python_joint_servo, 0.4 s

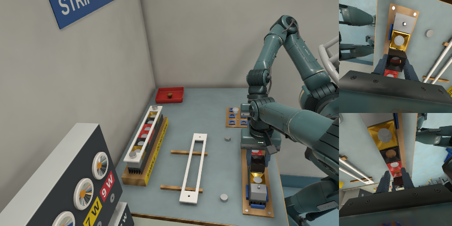R joints 151 43 -129 131 -40 44 154, 312 -66 113, 4 49 -87, -100 6 -1, 30. L joints 143 19 -118 117 -45 67 162, 320 40 99, 1 -1 -100, 100 -7 1, 42. Torso joints 220. Base. Camera 440 645 715, 19 -81 -56, -98 -15 -12
right.servo_j([2.629, 0.746, -2.257, 2.293, -0.690, 0.774, 2.679])
right.gripper.move(0.030)
left.servo_j([2.503, 0.331, -2.052, 2.043, -0.785, 1.162, 2.826])
left.gripper.move(0.042)
torso.move(0.220)
base.move(0.000, 0.000, 0.000)

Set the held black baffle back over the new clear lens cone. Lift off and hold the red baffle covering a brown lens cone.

left.servo_j([2.464, 0.306, -2.095, 2.083, -0.843, 1.078, 2.861])
left.gripper.move(0.032)
